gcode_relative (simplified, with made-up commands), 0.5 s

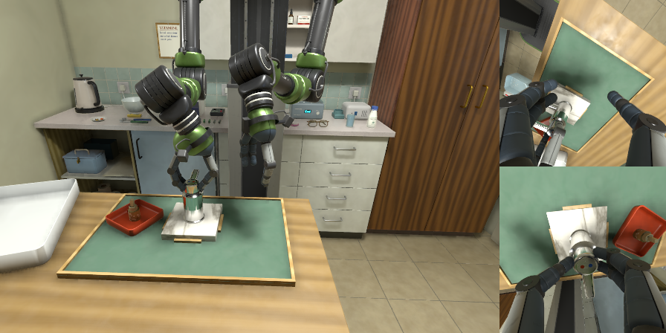R 520 -149 1010, -6 -9 -99, 0 -100 9, 27, tips 0 -20 144, 12 23 146, -12 25 146. L 517 7 1054, -9 -4 -99, 90 42 -10, 75, tips 0 46 146, 12 -45 147, -12 -46 147. Base. Camera 1117 4 1343, -90 -2 -43, -3 100 2

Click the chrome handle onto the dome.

T1 G91 G1 X-0.4 Y-0.3 Z-6.9 A0.0 B0.0 C0.0 S12.5
T1 M100 (thumb) 0.0 1.0 -0.6
T1 M100 (middle) 0.0 1.1 2.3
T2 G91 G1 X-0.4 Y0.1 Z0.3
